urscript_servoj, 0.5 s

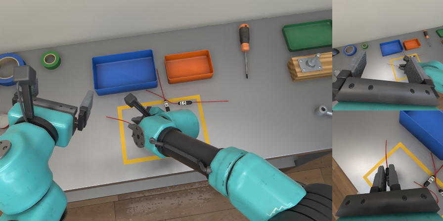R joints -25 50 91 17 14 131, 692 90 82, 36 54 -76, 82 -57 -2, 11. L joints -9 12 113 -88 5 -122, 675 207 390, 81 -23 -53, -36 -92 -14, 94. Camera 422 49 910, 34 -6 -94, -17 -99 0
servoj([-0.4378, 0.8748, 1.5829, 0.2972, 0.2425, 2.2828]) # right
rq_move(226) # right
servoj([-0.1539, 0.2171, 1.9699, -1.5306, 0.0868, -2.1353]) # left
rq_move(0) # left

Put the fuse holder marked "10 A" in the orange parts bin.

servoj([-0.3627, 0.8183, 1.4096, 0.2831, 0.4825, 2.2308]) # right
rq_move(255) # right
servoj([-0.1538, 0.2169, 1.9700, -1.5319, 0.0870, -2.1340]) # left
